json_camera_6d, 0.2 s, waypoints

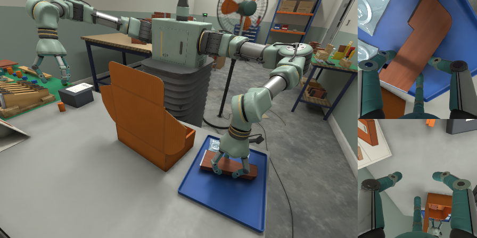R -490 -160 685, -1 95 33, 90 -13 41, 73, tips 0 -45 147, 38 22 147, -38 22 147. L 162 169 577, -8 84 54, 70 43 -56, 62, tips 0 32 145, 49 -29 147, -27 -9 143. Base. Camera 476, 8 -83 -55
{"right": {"position": [-0.490, -0.160, 0.685], "rotation": [-0.431, -0.297, 0.852, 0.902, -0.135, 0.410], "gripper": 0.073, "thumb": [0.000, -0.045, 0.147], "index": [0.038, 0.022, 0.147], "middle": [-0.038, 0.022, 0.147]}, "left": {"position": [0.162, 0.169, 0.577], "rotation": [0.706, -0.339, 0.622, 0.704, 0.433, -0.563], "gripper": 0.062, "thumb": [0.000, 0.032, 0.145], "index": [0.049, -0.029, 0.147], "middle": [-0.027, -0.009, 0.143]}, "base": [0.000, 0.000, 0.000]}

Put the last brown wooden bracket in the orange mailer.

{"right": {"position": [-0.490, -0.161, 0.685], "rotation": [-0.431, -0.296, 0.852, 0.902, -0.135, 0.409], "gripper": 0.074, "thumb": [0.000, -0.045, 0.147], "index": [0.039, 0.023, 0.147], "middle": [-0.038, 0.023, 0.147]}, "left": {"position": [0.164, 0.149, 0.564], "rotation": [0.706, -0.340, 0.621, 0.704, 0.433, -0.563], "gripper": 0.046, "thumb": [0.000, 0.021, 0.141], "index": [0.016, -0.008, 0.139], "middle": [-0.012, -0.010, 0.139]}, "base": [0.000, 0.000, 0.000]}
